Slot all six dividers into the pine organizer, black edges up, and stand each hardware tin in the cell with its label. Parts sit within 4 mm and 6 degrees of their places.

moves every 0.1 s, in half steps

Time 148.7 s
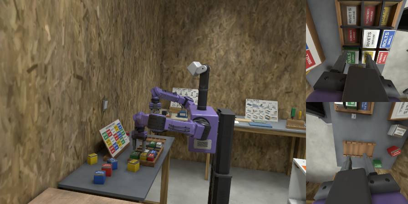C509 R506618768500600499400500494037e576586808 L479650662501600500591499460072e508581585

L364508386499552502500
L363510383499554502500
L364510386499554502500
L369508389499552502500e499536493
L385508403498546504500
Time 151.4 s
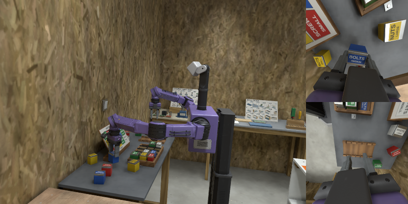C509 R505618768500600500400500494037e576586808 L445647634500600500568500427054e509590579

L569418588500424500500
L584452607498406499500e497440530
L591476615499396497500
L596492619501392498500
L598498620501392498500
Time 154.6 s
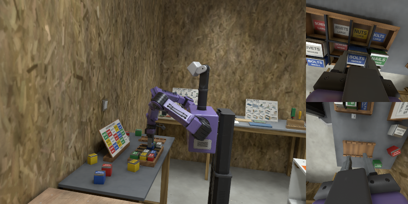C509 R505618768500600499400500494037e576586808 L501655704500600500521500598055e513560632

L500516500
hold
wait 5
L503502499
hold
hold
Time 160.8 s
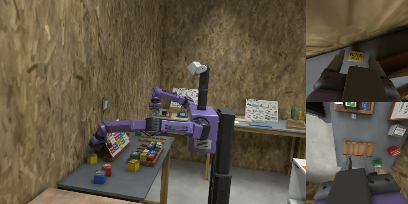C509 R505618768500600499400500494037e576586808 L408651648459585533563500578075e504588592

L502544496
L502550496
L501538498
hold
L500510500500500500471
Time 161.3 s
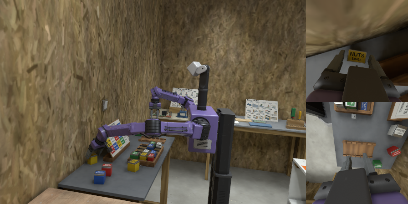C509 R505618768500600499400500494037e576586808 L408658648459585533563500578073e504591593

hold
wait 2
L501498498
L500478496e504494491
L499452493e506486487
L500418487
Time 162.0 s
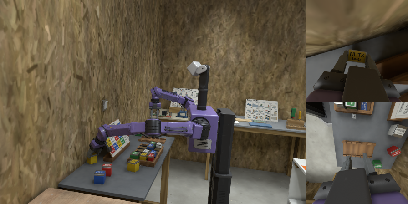C509 R505618768500600499400500494037e576586808 L408657647459585533563500578054e504590592

L508398479
L531394473500498500500
L558406466500494500500
L599434465500490500500e564434402
L633460468500488500500e578440393
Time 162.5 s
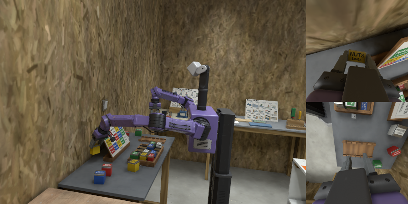C509 R505618768500600499400500494037e576586808 L415638642457585532561501579054e510579582

L659482478501486498500e588448394
L672492493501484498500e588454409
L675496515501482498500e580458430
L672496534501480498500e566460454
L665494554501480498500e547456480
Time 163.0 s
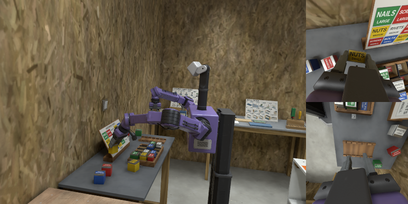C509 R506618768500600499400500494037e576586808 L446635641454584527551501586054e526569565

L656494572501480498500e525450508
L648492589501480498500e504440537
L642492601501480498500
L637490608501480498500
L633490610498480499500
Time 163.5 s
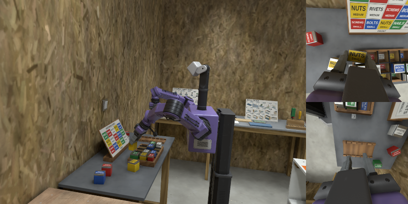C509 R505618768500600500400500494037e576586808 L472633655451585521540500592054e528557572

L633490610498480499500e490410633
L633490610500480500500e499416646
L630496609501482498500e512426652
L623508601501482498500e518438657
L603538582501486498500e512462650
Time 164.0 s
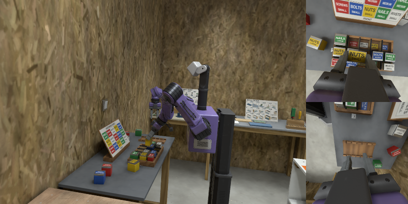C509 R505618768500600500400500494037e576586808 L500632678449585513526501597054e528541600

L577566561501490498500e500488635
L546576538e492508605
L523570517e488516572
L508548506e489514541
L504526502502500501500e492510521
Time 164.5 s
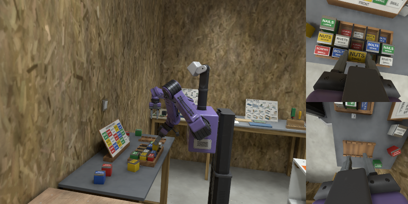C509 R505618768500600499400500494037e576586808 L510643686448585511521501598054e528540620

hold
hold
L500502500
hold
hold
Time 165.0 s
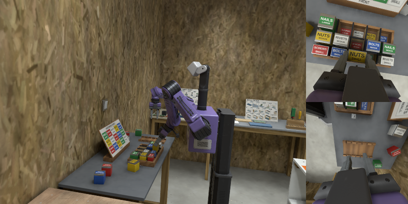C509 R506618768500600499400500494037e576586808 L510645687448585511521500598054e527541621

hold
hold
L502504501498500499500
L502508501496500500500
L502512501
L499514502
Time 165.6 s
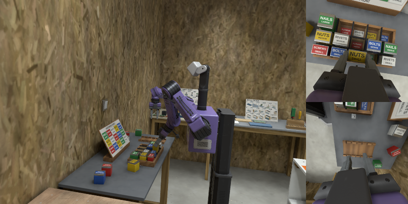C509 R505618768500600499400500494037e576586808 L510647687448585510521502598054e527541622

L499514502497500501500
L499516502497500501500
L502514501497500501500
L502514501
L504514500
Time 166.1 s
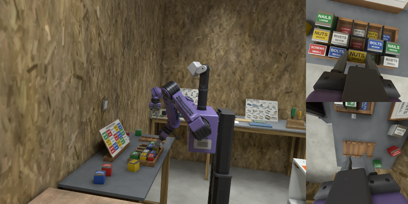C509 R505618768500600499400500494037e576586808 L510650687448585509521503598054e527542626

L503516499
L503516499
L503516499498500499508
L504514500
L504514497
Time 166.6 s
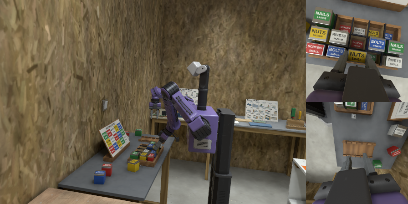C509 R505618768500600499400500494037e576586808 L510653687447585508521504598055e526543629

L504514497
L503516499
L503514499
L503512499
hold
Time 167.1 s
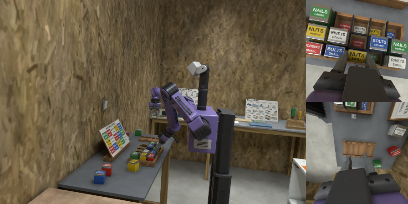C509 R505618768500600499400500494037e576586808 L510655687448585508521504598055e526544631

L503504499
hold
hold
R492508512500514500518
R483520527500530500500 L500502500500500500510
R466536548500552500500
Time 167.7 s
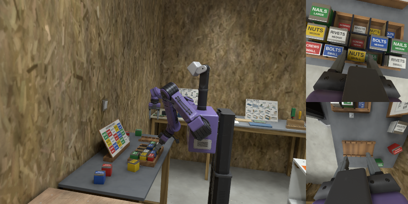C509 R504620770500600499400500503055e576587808 L511656687447585508521504598064e526544631

R453548566500572500500
R442558579500586500500 L499494497e496500489
R437562585502594501500 L499484497e497496483
R435566589502598501500 L499474497501500498492
R434566591502598501500 L501466498
